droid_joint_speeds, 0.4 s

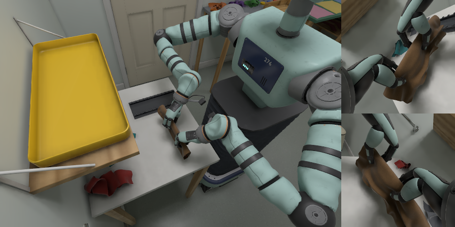R joints 68 44 -75 125 49 -88 107, 436 -17 87, 10 11 -99, 92 36 14, 10, tips 14 27 104, 18 51 105, 3 48 104. L joints 58 54 -67 130 47 -83 98, 435 77 87, 11 -11 -99, -93 35 -14, 5, tips 13 -28 104, 18 -50 105, 3 -41 106. Torso joints 227. Base. Camera 616 336 709, -26 -53 -80, -91 40 3

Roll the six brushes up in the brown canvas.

[0.12, 0.06, 0.12, 0.06, 0.17, -0.06, -0.01, 1.00, 0.000, 0.000, 0.000, 0.000, 0.000, 0.000, 0.000, 0.000, 0.000, 0.13, 0.05, 0.11, 0.06, 0.19, -0.07, 0.01, 0.97, 0.000, 0.000, 0.000, 0.000, 0.000, 0.000, 0.000, 0.000, 0.000, 0.000, 0.000, 0.000, 0.000]
